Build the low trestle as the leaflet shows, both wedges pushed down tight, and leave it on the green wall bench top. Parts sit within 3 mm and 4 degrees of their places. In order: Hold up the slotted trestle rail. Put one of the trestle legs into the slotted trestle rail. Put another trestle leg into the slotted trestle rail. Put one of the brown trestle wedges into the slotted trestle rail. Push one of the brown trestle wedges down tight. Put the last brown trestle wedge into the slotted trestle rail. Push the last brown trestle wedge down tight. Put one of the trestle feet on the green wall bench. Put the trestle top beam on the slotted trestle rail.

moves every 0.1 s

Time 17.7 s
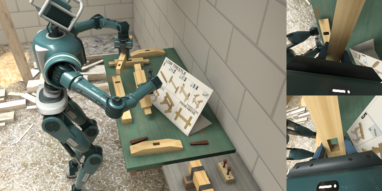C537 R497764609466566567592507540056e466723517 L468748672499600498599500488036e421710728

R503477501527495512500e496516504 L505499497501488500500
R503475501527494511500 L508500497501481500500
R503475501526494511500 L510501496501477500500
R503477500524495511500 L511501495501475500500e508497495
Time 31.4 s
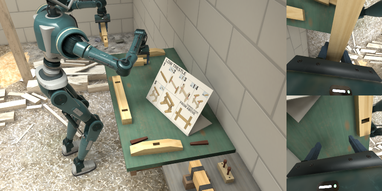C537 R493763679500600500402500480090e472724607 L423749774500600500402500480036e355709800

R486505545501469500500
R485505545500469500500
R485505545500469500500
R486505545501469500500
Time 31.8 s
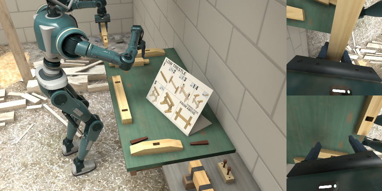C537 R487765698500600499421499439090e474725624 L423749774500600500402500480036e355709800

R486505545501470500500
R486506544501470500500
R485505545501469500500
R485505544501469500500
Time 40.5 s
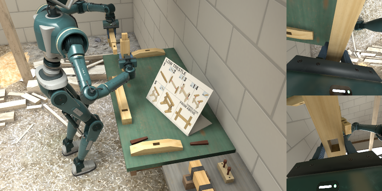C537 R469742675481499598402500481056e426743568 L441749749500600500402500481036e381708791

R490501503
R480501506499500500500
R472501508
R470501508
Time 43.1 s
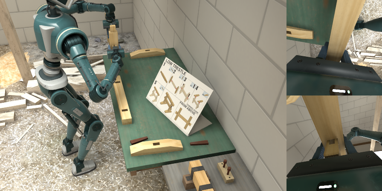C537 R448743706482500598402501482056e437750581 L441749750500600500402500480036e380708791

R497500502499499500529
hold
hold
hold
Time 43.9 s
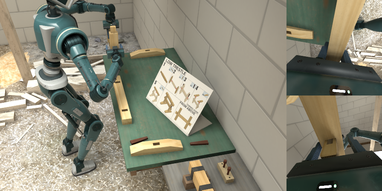C537 R448743706481501598402500481085e437750581 L441750749500600501402500480036e381708791

R508501470
R511503457500499497500
R514505452499496493500e478483472
R515509459496491487500e495482482
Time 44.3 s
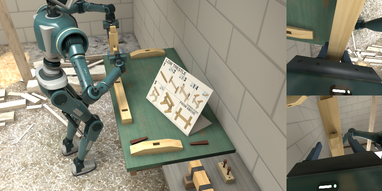C537 R453745689477504597403506477085e429745571 L441749749500600502402500480036e381708791

R515513470494486481500e512485494
R516516478493483478500e522488503
R516517481493482477500
R515518482492482477500
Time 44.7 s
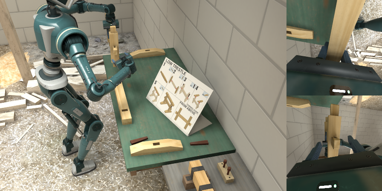C537 R459751680459524588417531453085e435740571 L441749749500600502402500480036e381708791

R515518483492482477500
R515517483492482477500
R516517482492482477500
R517518481492482476500
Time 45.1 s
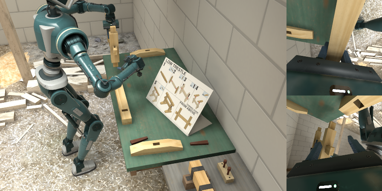C537 R466759672450549572446547430085e444737575 L441749749500600502402500480036e381708791

R517518482492482477500
R518517482492482477500
R518517482492483477500
R519517482493483477500
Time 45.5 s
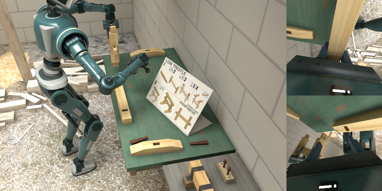C537 R473766664454572552483550415085e450735579 L441749749500600502402500480036e381708791

R520517481493483477500
R520516482492482477500
R520516482492482476500
R521515482492482476500
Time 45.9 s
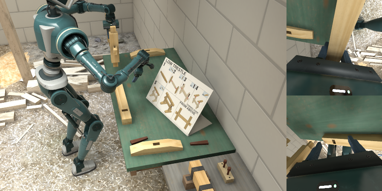C537 R482773657471590533521540411085e453732580 L441749749500600502402500480036e381708791

R522515482492483477500
R522515482493483477500
R522515483493483477500
R521513484493484478500
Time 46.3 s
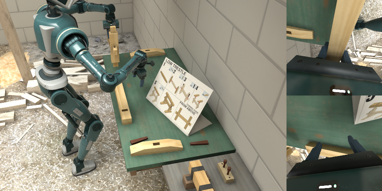C537 R491779650496598518553517417085e453729578 L441749749500600502402500480036e381708791

R519511486493486481500
R514508489495489485500
R510506492497492490500
R505503496499496495500
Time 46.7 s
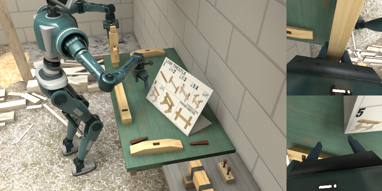C537 R497782645512599512566501425085e451727575 L441749749500600502402500480036e381708791

R502500498499499498500
hold
hold
hold
B499498498
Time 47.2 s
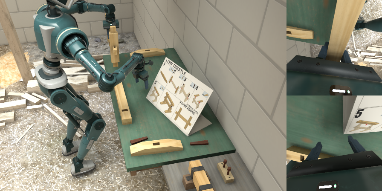C537 R497782645513599511566500425085e451727575 L441749749500600502402500480036e381708791

B497494495
B495488491
B492483487
B490478483
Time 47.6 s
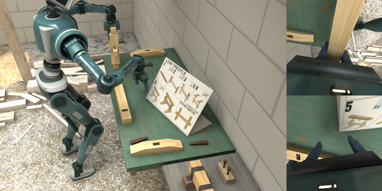C537 R497782638513599511564500424085e450727568 L444750743500600501402500483036e385708785

L500496499499500500500 B488474480
L500496499498500500500 B487470477
L500496499 B486468474
B485465472
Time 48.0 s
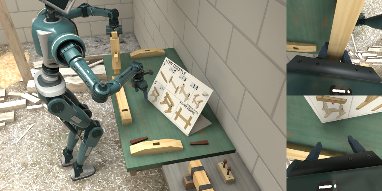C537 R496782616514599510559500419085e444727550 L450749724500600500401500489036e394708771

B483463471
B482462470
B482462470
B483462470
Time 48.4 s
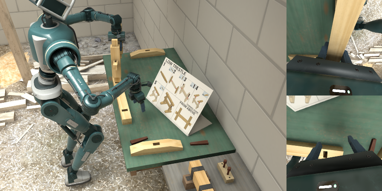C537 R493782587515599509552500415085e435727526 L456749699500600501400500498036e404708750

B483463471
B484464471
B485466473
B486469476
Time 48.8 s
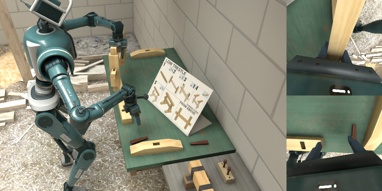C537 R487782560515599508545500411085e425727503 L460749674500600501400500506036e412708730

B487473479
B489477481
B492481484
B494485489
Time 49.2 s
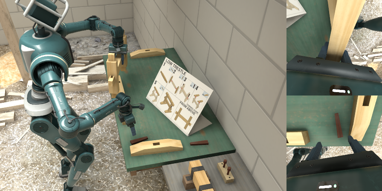C537 R482782542516599507540500408085e417727489 L461749658500600501401500512036e417708716

B496490493
hold
hold
R500500501
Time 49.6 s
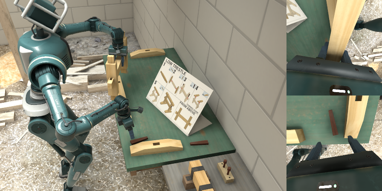C537 R481782538516599506539500408085e415727486 L461749654500600501401500513036e418708713

hold
hold
hold
hold
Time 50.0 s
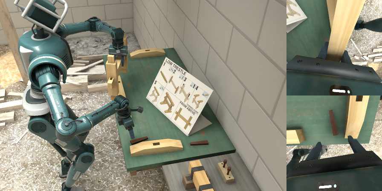C537 R481782538516599506539500408085e415727486 L461749654500600501401500513036e418708713

R510500501501500497460
R520499502503500493460
R527499503504500491460
R528499503504500491460
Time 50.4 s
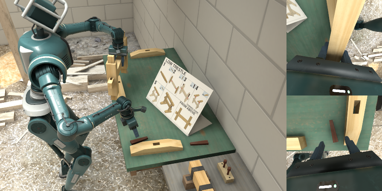C537 R489782539525596510539500408061e416728487 L461749654500600501401500513036e418708713

R524499502503500492465
R518499501503500494500
R509500501
hold
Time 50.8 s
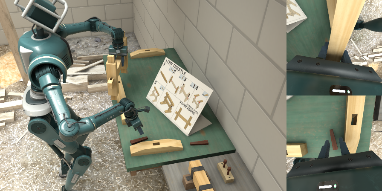C537 R496782539531594513539500408031e417730489 L461749654500600501401500513036e418708713

R500500500
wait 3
B496500500
B483500500
R499499500500500499500 B468500499
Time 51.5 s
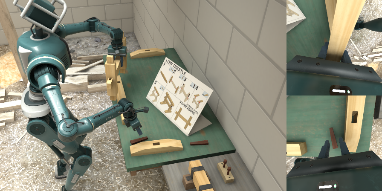C537 R492782538531594513539500408031e415731488 L458750653499600500401499513036e416708712

B459500499
B462500499
B476500500
hold
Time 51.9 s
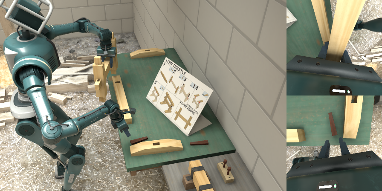C537 R478781535532594513539500408031e400730485 L444749650500600501401500513036e401708709

hold
hold
hold
hold
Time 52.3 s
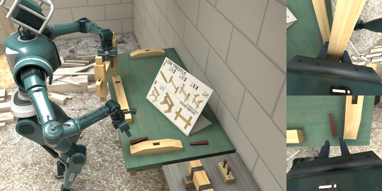C537 R479782535532594513539500408031e401730485 L445749650500600501401500513036e402708709

hold
hold
R502513501
R505526503
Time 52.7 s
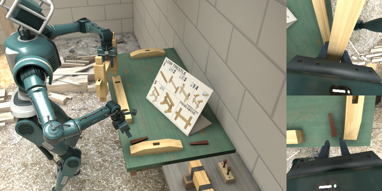C537 R480785536532594513539500408031e401731485 L445749650500600501401500513036e402708709

R508537504
R508538504
R506532503
R504524502
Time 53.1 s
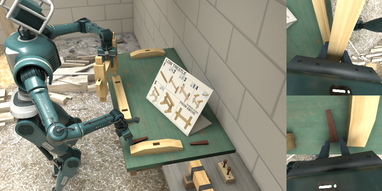C537 R483799537532594513539500408031e402738490 L445749650500600501401500513036e402708709

R503516501500500500500
R501512501
R500506500
R500506500
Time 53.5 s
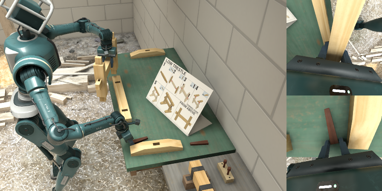C537 R484802537532594513538500408031e403740492 L445749650500600500401500513036e402708709

hold
hold
R500503500500500501469
R500501500
R500500500
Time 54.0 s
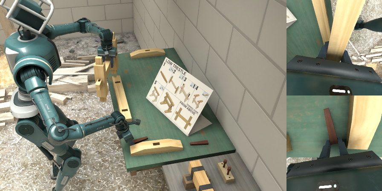C537 R484802537531594512538499408025e403740492 L445749650500600501401500513036e402708709

R499500501501500500500
hold
hold
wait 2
R500485500 L502499509499497500500
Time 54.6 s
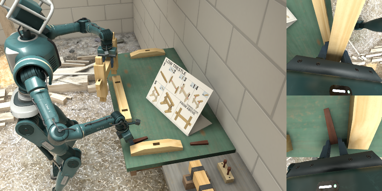C537 R483802537531594513538500408024e403740492 L445749650500600501401500513036e402708709

R500468501 L504501518499493500500
R501452505502503501500 L507503530499488500500
R500448512505506504500 L509504536499486500500
R501453524510511509500 L511505542500484500500
